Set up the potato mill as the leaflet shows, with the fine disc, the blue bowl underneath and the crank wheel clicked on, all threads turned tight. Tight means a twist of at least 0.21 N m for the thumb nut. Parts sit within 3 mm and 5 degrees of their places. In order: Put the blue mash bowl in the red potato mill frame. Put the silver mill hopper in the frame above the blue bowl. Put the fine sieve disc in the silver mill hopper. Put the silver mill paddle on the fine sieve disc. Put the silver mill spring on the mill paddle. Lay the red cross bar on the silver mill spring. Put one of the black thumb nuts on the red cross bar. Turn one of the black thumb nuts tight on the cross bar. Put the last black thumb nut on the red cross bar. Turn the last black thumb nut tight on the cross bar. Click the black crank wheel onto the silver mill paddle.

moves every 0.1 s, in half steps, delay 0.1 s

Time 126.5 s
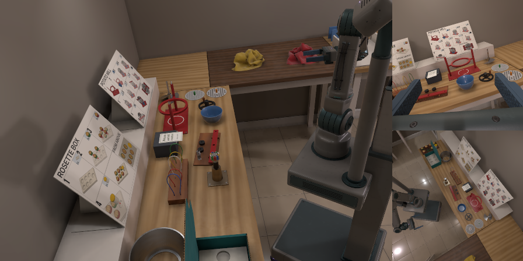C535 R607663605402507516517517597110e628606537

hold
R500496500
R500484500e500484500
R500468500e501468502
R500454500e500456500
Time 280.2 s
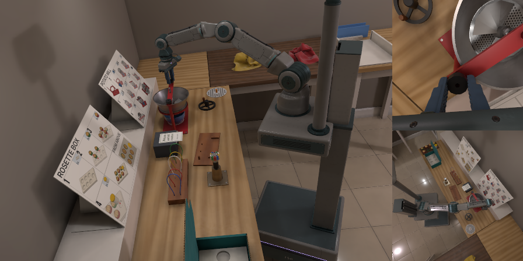C535 R438699655500600500439500421028e520628625

R505500497502624499500
R505500497502624499500
R504500495500624500500
R504500495500624500500
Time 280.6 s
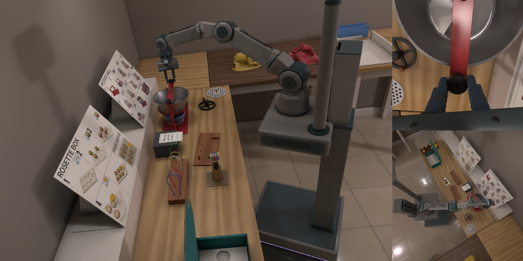C535 R438699655500600500400500495028e519627622

R502500496500624500500
R502500496500624500500
R502500496503624501500e493494483
R501500497503624501500
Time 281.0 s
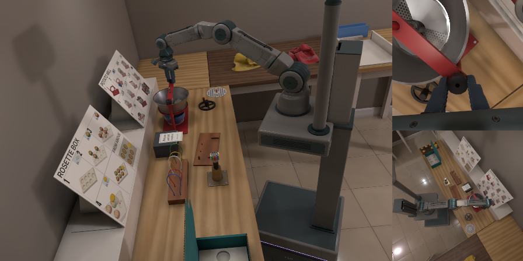C535 R439699655500600500432500573028e517626618

R501500497501620502500
R501500497501600502500
R499500498501574502500
R500500500503542501500
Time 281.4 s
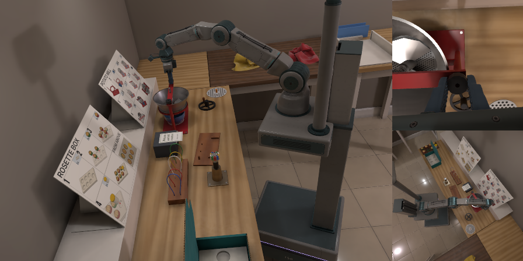C535 R439699655500600500502500600028e515625614

hold
hold
hold
R500500500502500499511
hold
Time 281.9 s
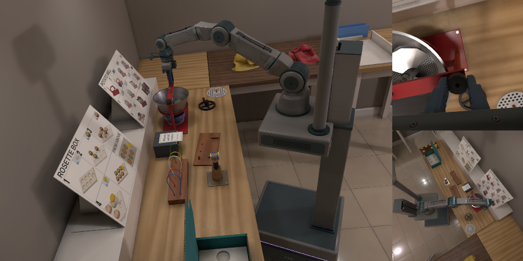C535 R439699654500600500514500599028e515625614

hold
R500498500501500502500
R500498500501488502500
R500500500500464500500
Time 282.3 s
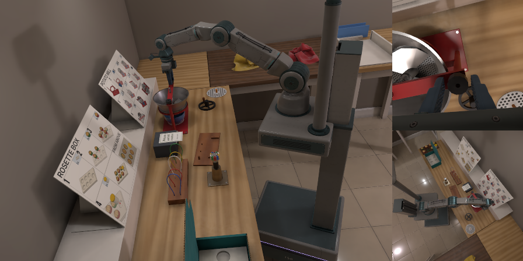C535 R439699654500600500514500599039e514625613

R500500500499434498500
R501500502499406498500
R500500500500388500500
R500500500500380500500
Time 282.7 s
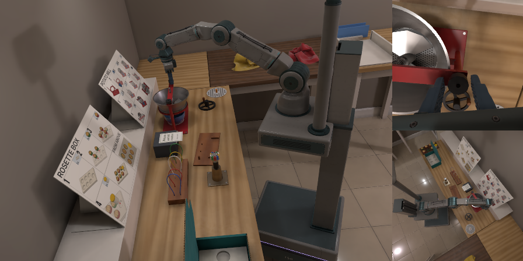C535 R439699654500600500472500596039e515625615

R500500500500380500500e511502523
R500500500499380498500
R500500500499380498500
R500500500499380498500
